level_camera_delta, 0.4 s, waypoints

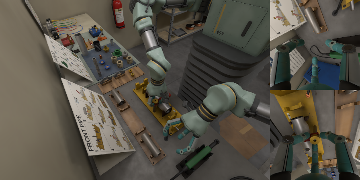R 69 572 398, 0 100 0, -98 0 20, 32, tips 0 -25 146, 21 11 146, -21 12 146. L 122 522 176, -52 82 -24, 67 57 48, 68, tips 0 42 147, 36 -21 147, -36 -21 147. Base. Camera 687, -5 76 64, 100 7 0

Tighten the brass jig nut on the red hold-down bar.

R500500500500377501505t500499500i502501500m498501500 L500500500500500500501t500500501i500500500m500500500 B500500500
